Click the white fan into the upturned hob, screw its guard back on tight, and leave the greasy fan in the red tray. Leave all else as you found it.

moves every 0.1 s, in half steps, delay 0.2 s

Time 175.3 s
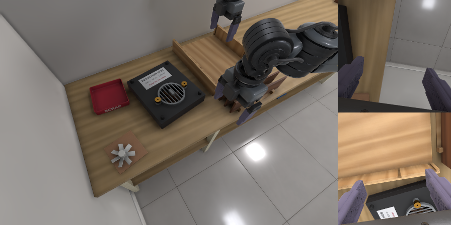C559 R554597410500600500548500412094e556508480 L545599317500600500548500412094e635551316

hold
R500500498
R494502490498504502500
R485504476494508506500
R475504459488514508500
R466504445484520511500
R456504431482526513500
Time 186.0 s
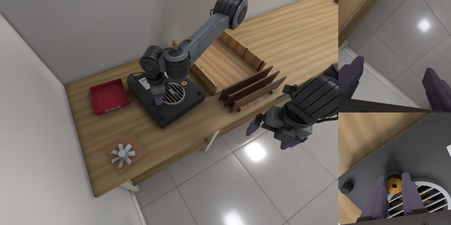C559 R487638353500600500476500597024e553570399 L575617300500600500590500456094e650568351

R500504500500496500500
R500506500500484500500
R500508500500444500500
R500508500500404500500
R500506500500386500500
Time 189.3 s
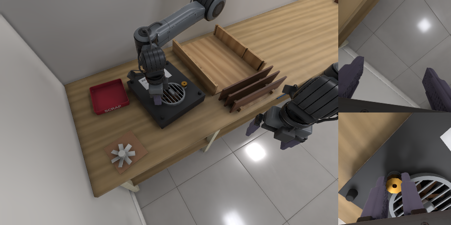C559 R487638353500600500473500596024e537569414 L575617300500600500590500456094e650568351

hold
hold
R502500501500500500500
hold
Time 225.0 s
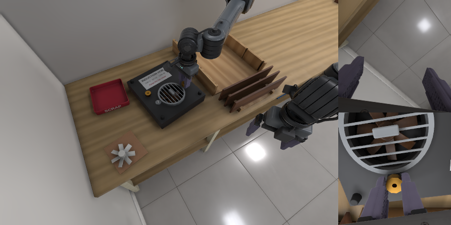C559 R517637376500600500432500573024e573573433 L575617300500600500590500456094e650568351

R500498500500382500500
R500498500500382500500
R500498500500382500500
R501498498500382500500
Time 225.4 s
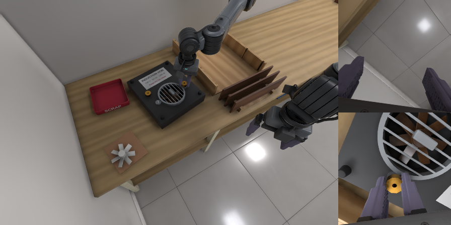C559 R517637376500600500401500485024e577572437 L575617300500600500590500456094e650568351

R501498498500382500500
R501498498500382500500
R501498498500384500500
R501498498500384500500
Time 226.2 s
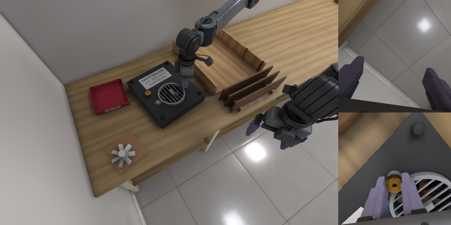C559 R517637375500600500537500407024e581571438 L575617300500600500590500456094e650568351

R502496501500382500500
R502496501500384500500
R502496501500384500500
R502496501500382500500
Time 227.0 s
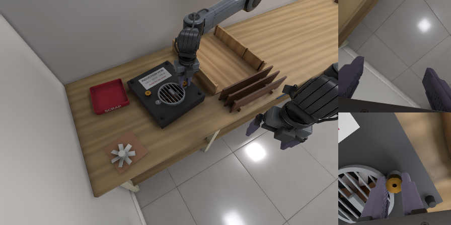C559 R517637375500600500582500557024e578573433 L575617300500600500590500456094e650568351

R499494502500384500500e493502480
R499494502500384500500e501500488
R500494500500382500500e507500490
R500494500500382500500e508500489
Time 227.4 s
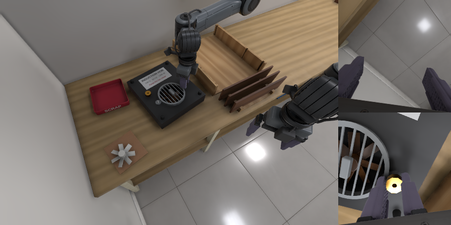C559 R517637375500600500507500600024e575573430 L575617300500600500590500456094e650568351

R500494500500390500500e510500490
R500496500500434500500
R500500500500476500500
hold
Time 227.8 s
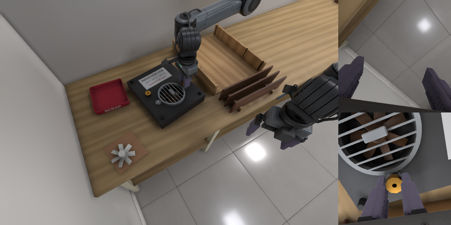C559 R517636375500600500438500579024e576573429 L575617300500600500590500456094e650568351

hold
hold
Re509498512
Re514496518
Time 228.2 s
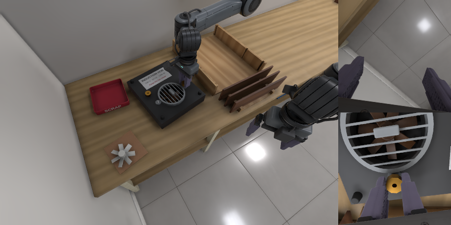C559 R517636375500600500437500577024e576573429 L575617300500600500590500456094e650568351

Re513496523
Re511496521
Re511496518
Re509496517
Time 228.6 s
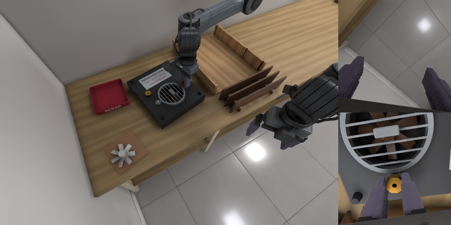C559 R517636375500600500437500577024e579573433 L575617300500600500590500456094e650568351

hold
Re506496515
hold
R500494500500502500500e506498512
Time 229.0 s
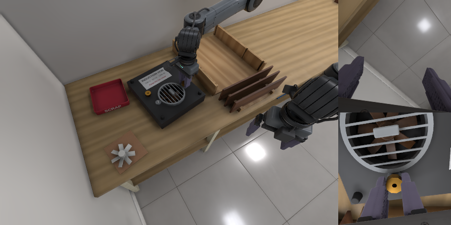C559 R517636375500600500437500577024e581572435 L575617300500600500590500456094e650568351

R500486500500506500500e508498506
R499480504500516500500e510498497
R492480517502530501500
R485486533500546500500
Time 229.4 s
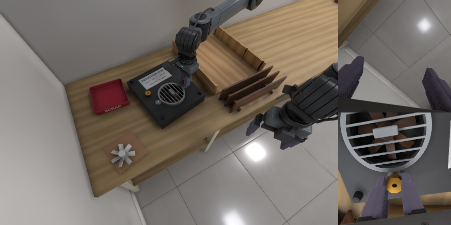C559 R517634376501600500440500580024e583571436 L575617300500600500590500456094e650568351

R478494551500560500500
R476506557500568500500
R480518545502564501500
R489526527502552501500
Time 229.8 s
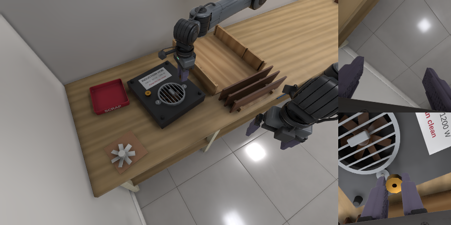C559 R513632384500600500474500596024e587570435 L575617300500600500590500456094e650568351

R493528512500538500500
R498522503500526500500
R501514498
R500508500500502500512
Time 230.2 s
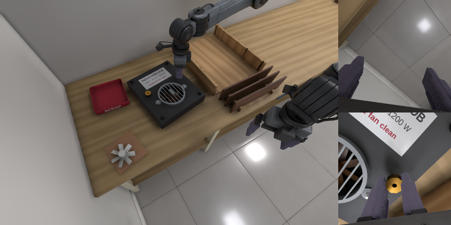C559 R511638389501600500510500600024e587570436 L575617300500600500590500456094e650568351

hold
hold
hold
hold
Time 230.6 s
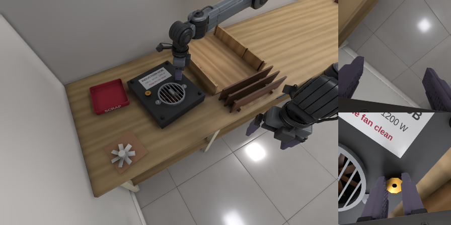C559 R511639389500600500513500599024e587570436 L575617300500600500590500456094e650568351

hold
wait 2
R500488500500508500500
R500474497500518500490
R497466488500532500500
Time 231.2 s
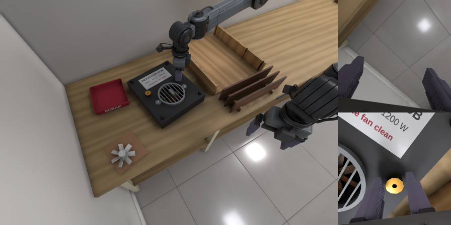C559 R511639389500600500513500599036e587570436 L575617300500600500590500456094e650568351

R491464473500544500500
R480472444500554500500e444514500
R469486421500562500500e420518487
R467492415500562500500e420516469
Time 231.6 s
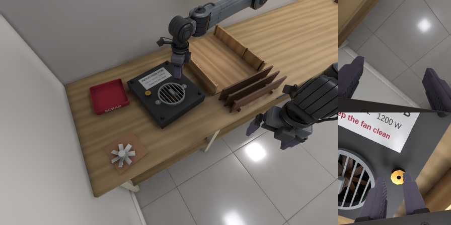C559 R510632385500600500540500592026e582572436 L575617300500600500590500456094e650568351

R471492423500556500500e432510463
R480494444500542500500e453506469
R488498466500526500500e473502479
R497500485500512500500e488500489
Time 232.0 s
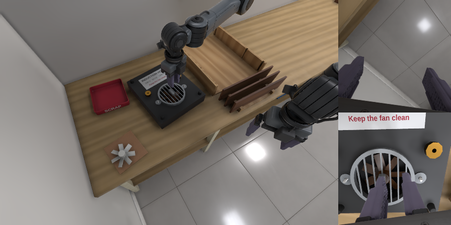C559 R503630366500600500577500564026e567574429 L575617300500600500590500456094e650568351

R498500496e498500496
Re501500498
hold
R500502500
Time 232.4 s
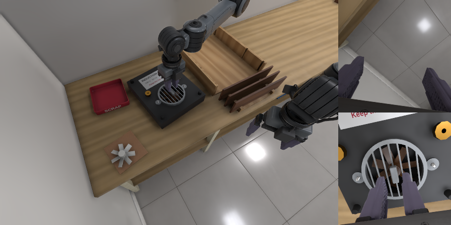C559 R502630365500600500581500559026e565574428 L575617300500600500590500456094e650568351

R503514500
R503528500
R500534500500498500500
R498532499
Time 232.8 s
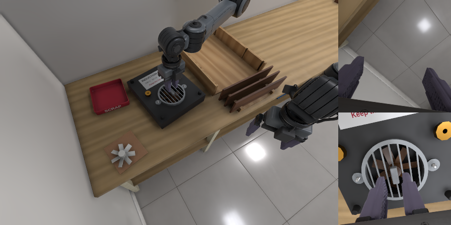C559 R502632364500600500580500559026e566574427 L575617300500600500590500456094e650568351

R500522500
R500512500
hold
R500500500
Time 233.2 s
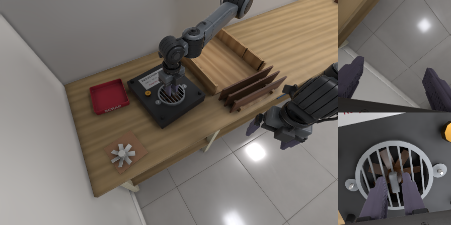C559 R502638364500600500580500560026e568574425 L575617300500600500590500456094e650568351

R500500500500500500474
hold
hold
hold
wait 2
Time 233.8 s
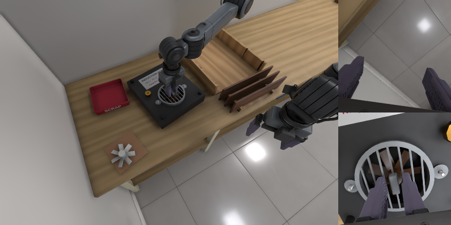C559 R502638364500600500580500560026e568574425 L575617300500600500590500456094e650568351

hold
hold
hold
hold
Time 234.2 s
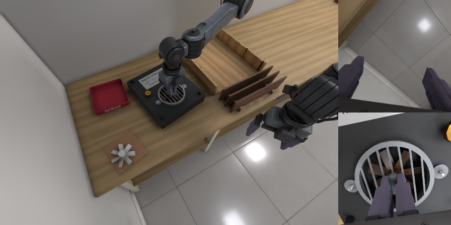C559 R502638364500600500580500560010e568574425 L575617300500600500590500456094e650568351

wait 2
R500484500
R499468502
R490462510
R477466523
R452478546
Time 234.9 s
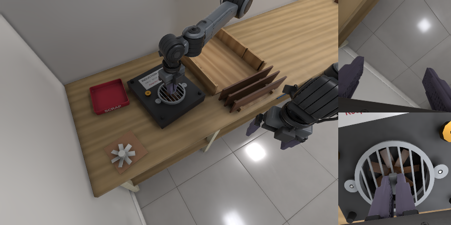C559 R502633365500600500580500560010e566574427 L575617300500600500590500456094e650568351

R429492569
R419500579
R423504577
R442514556
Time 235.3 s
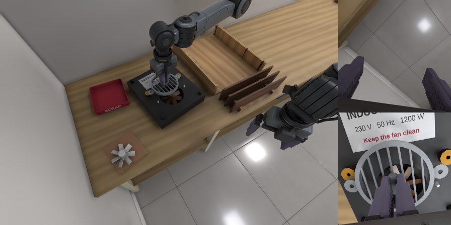C559 R488630379501600499580500560010e565574425 L575617300500600500590500456094e650568351

R463526535
R483534515
R496534505
R500524500
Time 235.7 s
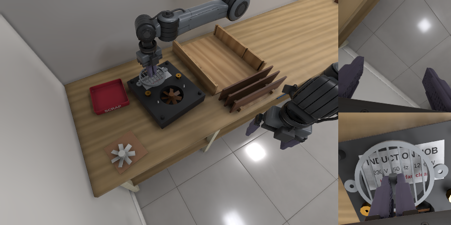C559 R479634387500600500580500560010e562574422 L575617300500600500590500456094e650568351

R500512500500500500515
R500504500
hold
hold
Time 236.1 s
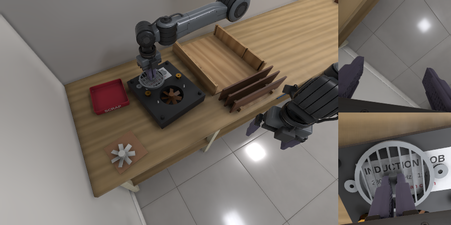C559 R478638388500600500580500560010e562574421 L575617300500600500590500456094e650568351

hold
hold
hold
hold
R500486500500490500500
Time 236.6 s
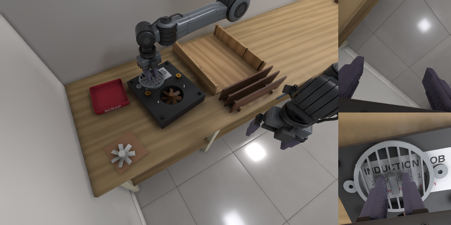C559 R479638388500600500580500560025e562574421 L575617300500600500590500456094e650568351

R502470497502478501510
R514466485502464504500
R530472470501452508500
R552486449502438514500
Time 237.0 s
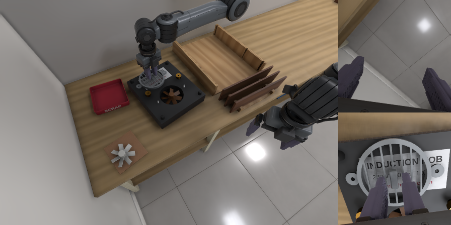C559 R480633386499600501569500572025e563574423 L575617300500600500590500456094e650568351

R569498429504428518500
R574502423507426518500
R569502429509432517500
R550502448507450513500
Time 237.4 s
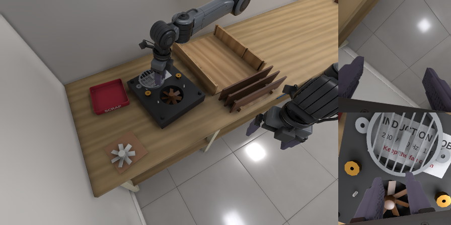C559 R495631370485599501518502598035e566573435 L575617300500600500590500456094e650568351

R531502469504470508500
R514500485500486503500
hold
hold
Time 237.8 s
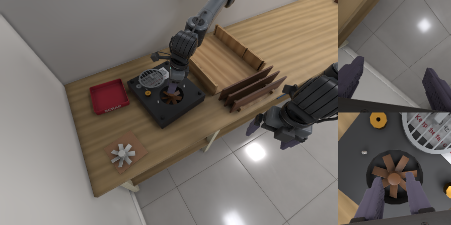C559 R501632365479598500498500600035e558572443 L575617300500600500590500456094e650568351

R500510500
R501520498
R500534500
R498544499e500502493
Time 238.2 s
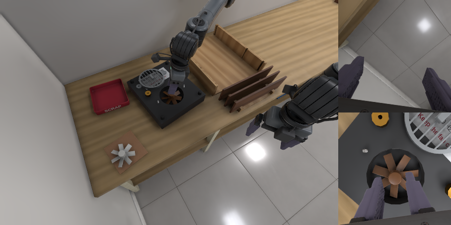C559 R501634364479598500498500600035e559572442 L575617300500600500590500456094e650568351

R500538500e502502491
R501526498
R500516500
R500508500
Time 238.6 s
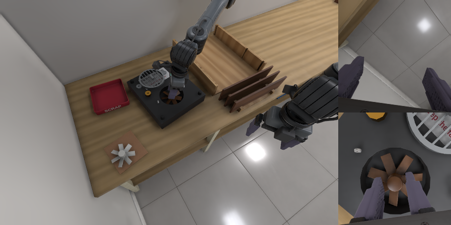C559 R501642364479598500498500600035e559572441 L575617300500600500590500456094e650568351

hold
hold
R497500500500500500464
hold
R500500500
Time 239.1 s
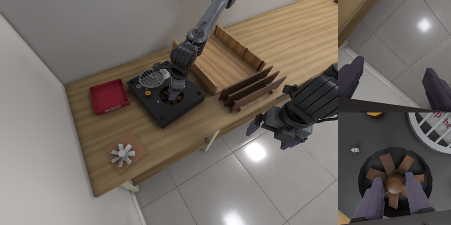C559 R501643364479598500498500600035e558572441 L575617300500600500590500456094e650568351

hold
hold
hold
hold
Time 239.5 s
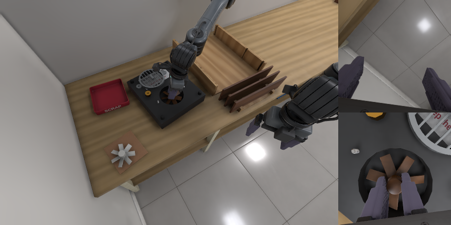C559 R501643364479598500498500600023e558572441 L575617300500600500590500456094e650568351

hold
R502498501
R502496501
R502494501
R502492501
R500494500
hold
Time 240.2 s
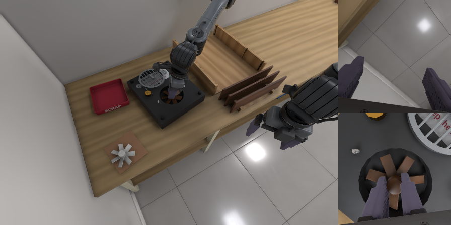C559 R501642364479598499498500600023e559572441 L575617300500600500590500456094e650568351

hold
hold
R500484500 L503500492
R500466500 L508500486
R492444501 L514500475
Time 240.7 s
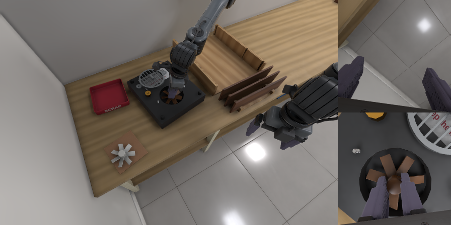C559 R501639364479598499498500600022e559572441 L576617299500600500590500456094e650568351

R476430502 L519500469
R443436502 L515500471
R411448505 L510500480
R388454508
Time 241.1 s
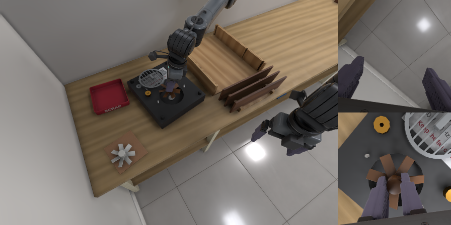C559 R495627365479598499498500600022e559572439 L579617294500600500590500456094e650568349

R377456509
R372456510
R370456509
R370456509
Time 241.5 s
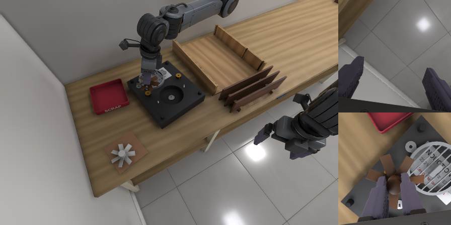C559 R469617367480598499498500600022e550573424 L579617292500600500590500456094e650568349

R373456509
R383460509
R398464508
R428474505
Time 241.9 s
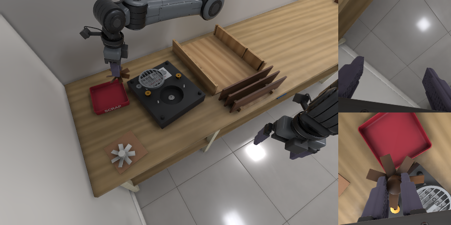C559 R442608368480598500498500600022e531566413 L579617292500600500590500456094e650568349

R456484504
R482496501
hold
hold
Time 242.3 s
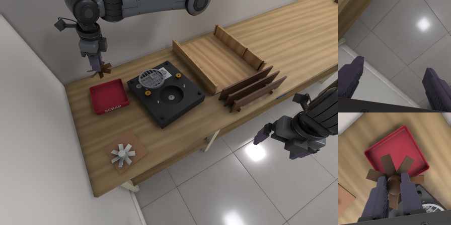C559 R430604369480598500498500600022e522561410 L579617292500600500590500456094e650568349

R502500501
hold
hold
R500502500 L500504500
R500512500e503514500 L500512500e500514500
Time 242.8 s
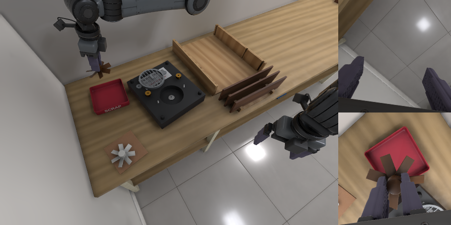C559 R430604369479598500498500600022e522561410 L579617292500600500590500456094e650568349

R500526500e503530500 L500526500e500528500
R503540500e503540500 L501538498e500538500
R500548500e502542501 L500548500e500540500
R500550500e502542501 L500550500e500542500
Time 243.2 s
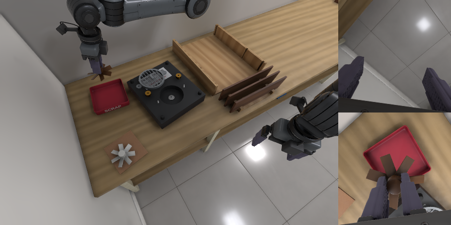C559 R430611369479598500498500600022e522567410 L579624292500600500590500456094e650573349

R500544500e499542502 L500544500e500542500
R500542500e500542500 L500542500e500542500
R498540499e500542500 L500542500e500542500
R501540498e500542500 L500540500e500542500
